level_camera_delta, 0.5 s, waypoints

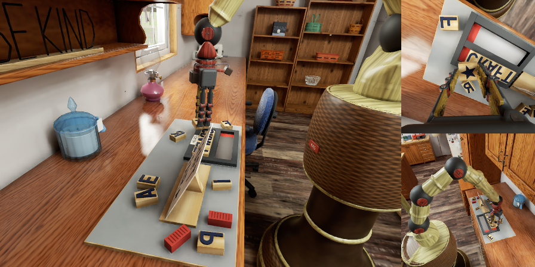R 15 308 730, -3 100 2, 31 3 -95, 49. Camera 396, 2 45 89, 100 -4 0

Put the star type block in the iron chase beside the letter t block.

R561502386505395502489
